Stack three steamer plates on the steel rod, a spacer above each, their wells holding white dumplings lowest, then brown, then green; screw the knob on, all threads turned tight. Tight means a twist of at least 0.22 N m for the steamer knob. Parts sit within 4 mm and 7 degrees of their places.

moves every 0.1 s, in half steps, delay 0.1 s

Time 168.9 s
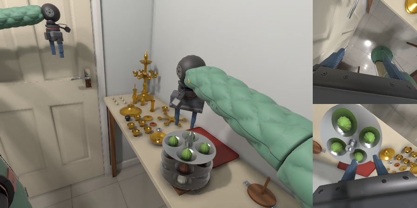C523 R529579389506599515406500534046e560543262 L360542500500600500573500432110e251517443

R459524588500522500500e505478611
R451528594498528500500e499476622
R447528590498532500500e495480623
R446526585498536502500e488480620
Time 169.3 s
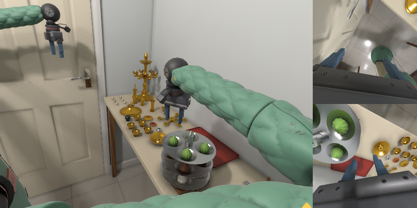C523 R520585408508599512413501550046e559537286 L360542500500600500573500432110e251517443

R441528583499542504500e482478621
R439528580498546502500
R434526578498550502500
R431528581499554504500e465490626
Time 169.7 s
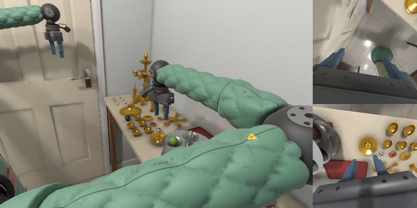C523 R507592427510599508434501575046e555532312 L360542500500600500573500432110e251517443

R432528577499556506500e461490616
R428526575499558506500e457494615
R426526574499558506500e453500614
R428526575501558504500e450504610
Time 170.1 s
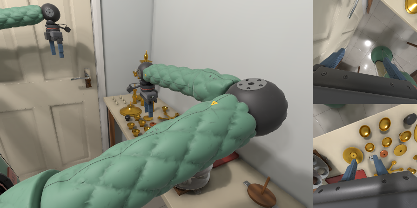C523 R492598444507600502471500596046e546530335 L360542500500600500573500432110e251517443

R430526575501558506500e449508604
R428526577501558506500e445510601
R426528576503558506500e442516599
R428526575503558506500e441514592
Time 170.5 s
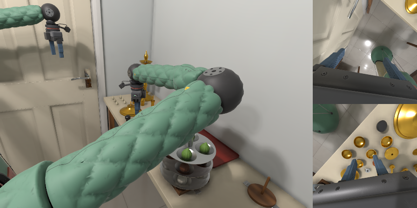C523 R476605461504600499514501599046e534530355 L360542500500600500573500432110e251517443

R440520563503550506500
R455514546503536504500
R474508525502522502500
R491502508
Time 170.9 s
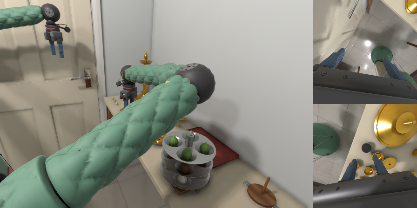C523 R464609474501600499545500589046e526531366 L360542500500600500573500432110e251517443

R500496498
hold
hold
R498516502
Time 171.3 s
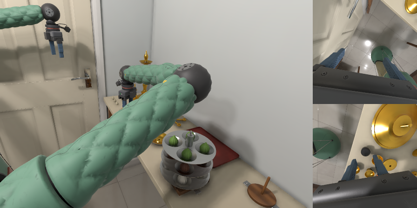C523 R464609475500600500546500589046e526531366 L360542500500600500573500432110e251517443

R497536507
R497552505
R500554500
R501546496
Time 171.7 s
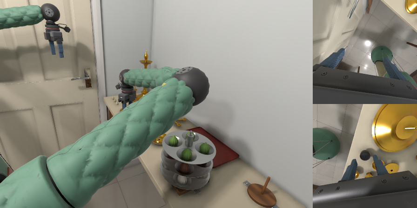C523 R463618476500600499546500589046e526537369 L360542500500600500573500432110e251517443

R501532496
R500514498
hold
hold
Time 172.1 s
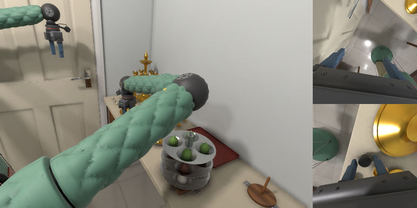C523 R464624476500600500546500589046e526540370 L360542500500600500573500432110e251517443

hold
R499496496502500502460
R499498496502500502460
R502498498500500500460
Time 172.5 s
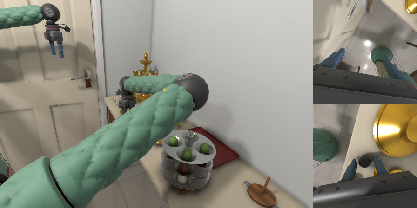C523 R464624476500600501546500589033e527540369 L360542500500600500573500432110e251517443

R500498498500500500490
R500488498500500500490e490498510
R499470496500500500490
R506450487500494500500
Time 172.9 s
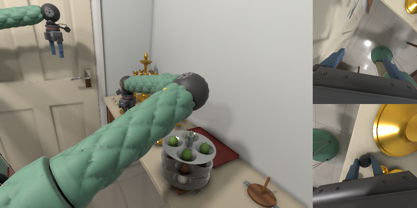C523 R464622476500600500546500589032e526538369 L360542500500600500573500432110e251517443

R521440468500484500500
R536440449500474500500
R547448433500466500500
R551452422500460500500e545490433
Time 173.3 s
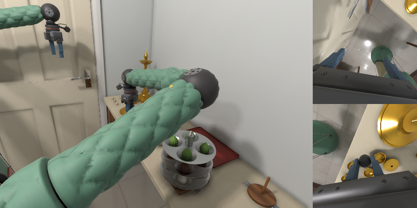C523 R470610466500600501529499596032e534533358 L360542500500600500573500432110e251517443

R555458417500458500500e547494429
R557458417498456500500e547500423
R559460417498454500500e545508423
R558460415498454500500e543506419
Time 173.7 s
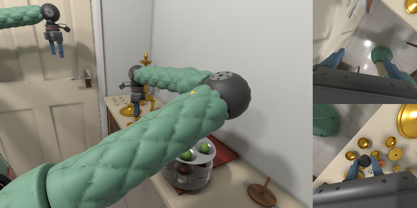C523 R483602449500600500496500600032e544532339 L360542500500600500573500432110e251517443

R558460415500456500500
R558458415500456498500
R558460415500456498500
R558458415498454500500e528508414
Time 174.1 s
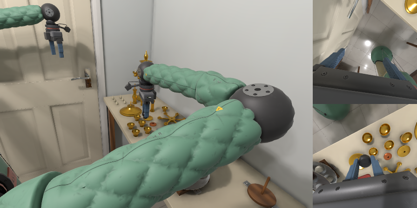C523 R495593431501600501464499593032e553533318 L360542500500600500573500432110e251517443

R558458415498454500500
R558460415498456500500
R560458412500454500500
R559460417500456500500e515516414
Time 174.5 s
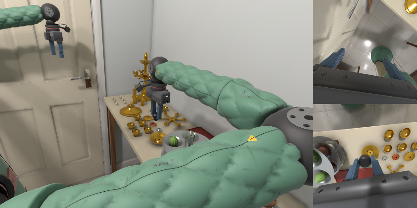C523 R508585413500600501435499576032e558536297 L360542500500600500573500432110e251517443

R558458415500454500500e510512415
R557460417498456498500e508516417
R558460415498456498500e506522418
R558460415500454500500e502522418
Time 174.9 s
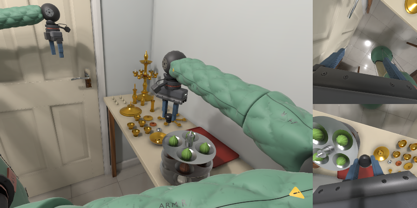C523 R520577395500600500413500550032e560539276 L360542500500600500573500432110e251518443

R558458415500454500500e500522419
R555462419498458500500e498520429
R550468426498462500500
R535484447500472500500
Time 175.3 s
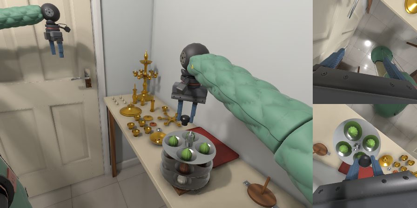C523 R532569378500600500402500521032e559544259 L360542500500600500573500432110e251517443

R519504470500484498500
R508512488
R501508496500498500500
hold
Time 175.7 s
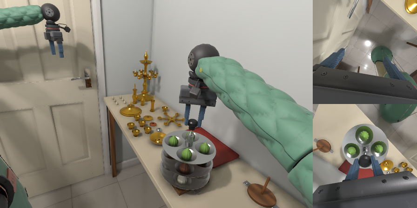C523 R535571375500600500401500513032e559546255 L360542500500600500573500432110e251517443

hold
hold
R500504498
R502512498
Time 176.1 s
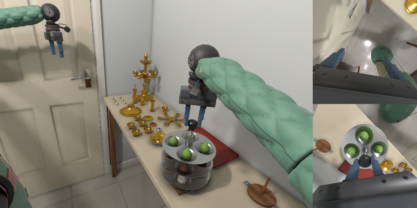C523 R534571375500600500401500513032e559547255 L360542500500600500573500432110e251517443

R502516498
R499512496
hold
R502502498
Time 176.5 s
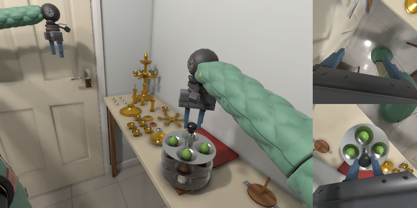C523 R534574375500600500401500513032e560548254 L360542500500600500573500432110e251517443

hold
hold
R500502498
R500506498
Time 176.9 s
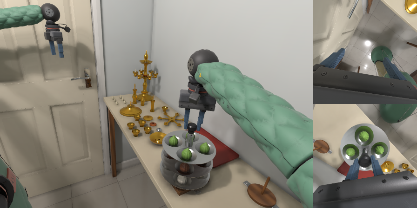C523 R535574375500600500401500513032e560548254 L360542500500600500573500432110e251517443

R501508496
R501506496500508500500
R502502498500546500500e498490502
R502500498500588500500
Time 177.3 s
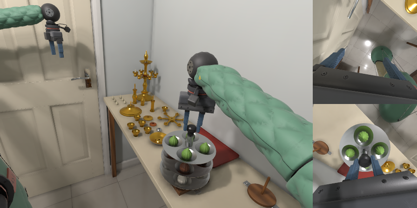C523 R534576375500600500404500526032e559548254 L360542500500600500573500432110e251517443

R502500498500610500500e496484503
R502500498500614500500
R502500498500614500500e496484503
R502500498500614500500
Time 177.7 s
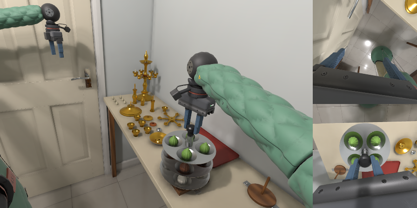C523 R534576375500600500454500589032e558545253 L360542500500600500573500432110e251517443

R502500498500612500500e496484503
R502500498500614500500
R502500498500612500500e494480501
R502500498500614500500
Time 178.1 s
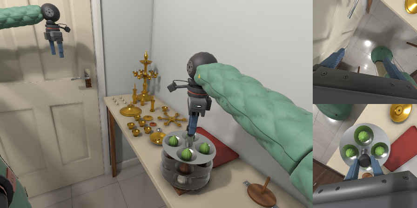C523 R534576375500600500534500594032e557541252 L360542500500600500573500432110e251517444

R502500498500614500500
R502500498500616500500e494480501
R502500498500612500500
R502500498500614500500
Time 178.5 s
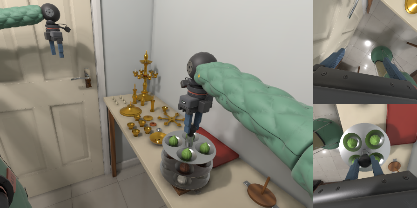C523 R534576375500600500592500538032e556537251 L360542500500600500573500432110e251517443

R502500498500616500500e494482503
R502500498500614500500
R502500498500614500500e492476501
R502500498500614500500
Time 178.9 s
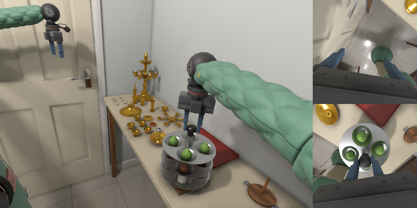C523 R534576375500600500590500457032e554533250 L360542500500600500573500432110e251517443

R502500498500614500500
R502500498502612500500e492480503
R502500498502614500500
R502500498500614500500e490474504
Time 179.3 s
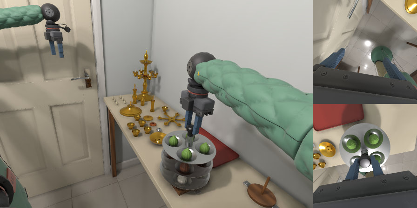C523 R534576375500600500528500404032e552529250 L360542500500600500573500432110e251517443

R502500498500612500500
R502500498502612500500e489474504
R502498498500612500500
R502498498500612500500
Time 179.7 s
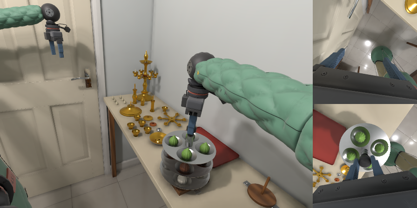C523 R534576375500600500448500415032e550524249 L360542500500600500573500432110e251517443

R502498498502614500500e487472504
R502498498500608500500
R502498498500568500500
hold
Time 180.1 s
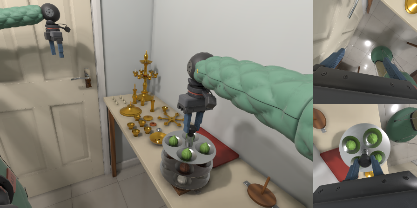C523 R534576375500600500405500468032e547519249 L360542500500600500573500432110e251517443

hold
hold
R502498498500502500510
hold
hold
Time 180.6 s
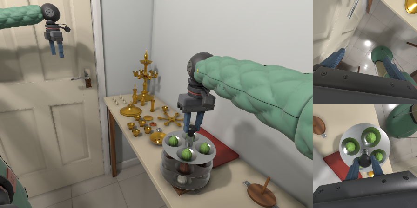C523 R535576375500600500404500470036e547519249 L360542500500600500573500432110e251517443

hold
R499498496500474500500
R499498496502428500500e510514508
R499498496502394500500
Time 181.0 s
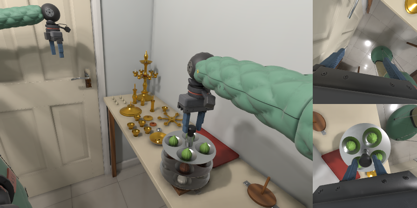C523 R535576375500600500415500448042e548521249 L360542500500600500573500432110e251517443

R499498496500386498500
R499500496500384498500e514526512
R500498498500384500500
R499498496500384500500e512522510
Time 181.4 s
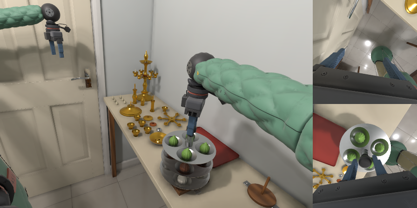C523 R535576375500600500483500401042e551527249 L360542500500600500573500432110e251517443

R499498496500388500500
R499498496500390500500e512520510
R502498498500388500500
R502498498500392500500e510518510
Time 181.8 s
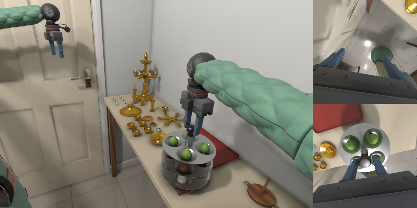C523 R535576375500600500561500421042e553531250 L360542500500600500573500432110e251517443

R500500498500392500500
R499498496500390500500e510520510
R499498496500388500500
R499496496500390500500e508516509
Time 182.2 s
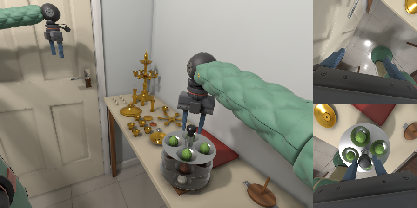C523 R535576375500600500600500491042e555536251 L360542500500600500573500432110e251517443

R500498498500392500500
R500498498500392500500e508516511
R502500498500390500500
R501498496500388500500e508516509
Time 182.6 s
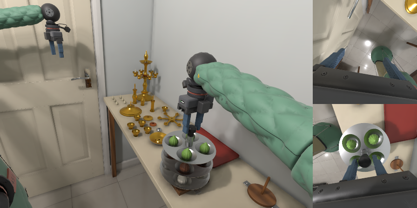C523 R535576375501600500575499566042e556539252 L360542500500600500573500432110e251517443

R499498496500390500500
R499496496500390500500e508516511
R500498498500388500500
R500498498500390500500e506514511
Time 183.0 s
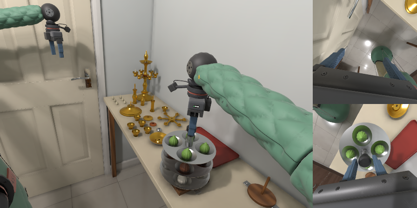C523 R535576375501600500503500600042e558543252 L360542500500600500573500432110e251517443

R499500496498388500500
R499498496500390500500e506514511
R500498498500390500500
R502498498500390500500e506514511
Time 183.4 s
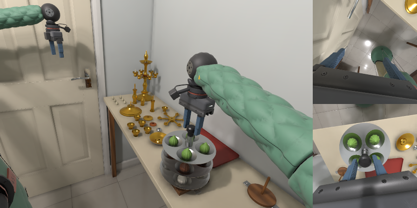C523 R535576375500600500428500570042e559546253 L360542500500600500573500432110e251517443

R502498498500392500500
R499498496500392500500e506514511
R499498496500412500500
R499498496500454500500
